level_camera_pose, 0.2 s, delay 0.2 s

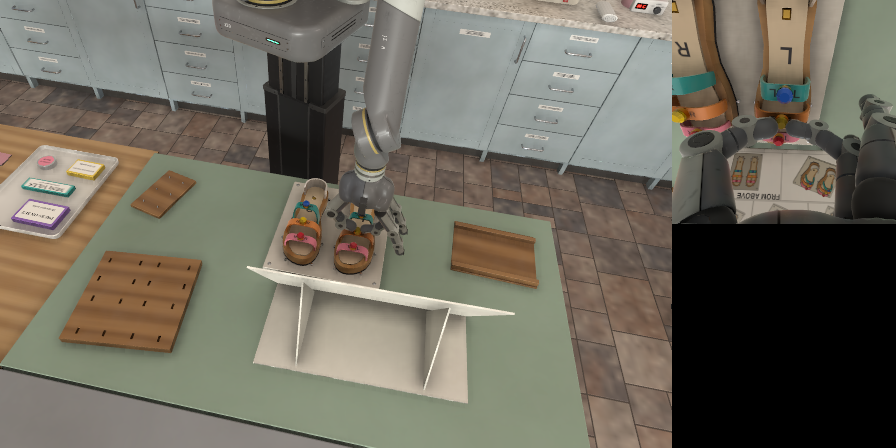R 95 761 662, -2 100 1, 98 2 -19, 8, tips 0 -19 158, 30 99 175, 0 12 160, -30 97 176. Base. Camera 847, 4 75 66, 100 -6 0
R524690415498600501598502481008t500500500i500500500m500500500r500500500 B500500500

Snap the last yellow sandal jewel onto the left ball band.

R524693415498600501598502481000t500506497m500491496
